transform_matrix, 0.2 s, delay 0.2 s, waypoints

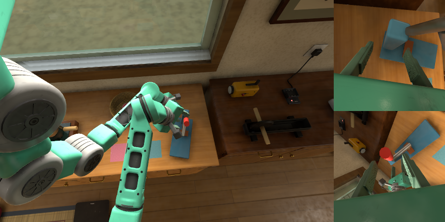R 337 295 1064, 56 7 -82, -69 -50 -52, 60. L 368 413 874, 57 -23 -79, -38 -92 0, 74. Base. Camera 214 60 1687, 10 43 -90, 97 -23 0
right matrix: 0.452 -0.691 0.564 0.337 -0.860 -0.505 0.070 0.295 0.236 -0.517 -0.823 1.064; gripper: 0.060
left matrix: 0.729 -0.381 0.569 0.368 -0.301 -0.924 -0.234 0.413 0.615 -0.001 -0.788 0.874; gripper: 0.074
base: 0.000 0.000 0.000

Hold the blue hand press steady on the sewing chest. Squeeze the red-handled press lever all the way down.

right matrix: 0.452 -0.685 0.571 0.370 -0.859 -0.506 0.073 0.298 0.240 -0.524 -0.818 1.019
left matrix: 0.731 -0.373 0.572 0.400 -0.295 -0.928 -0.229 0.399 0.616 -0.001 -0.788 0.829
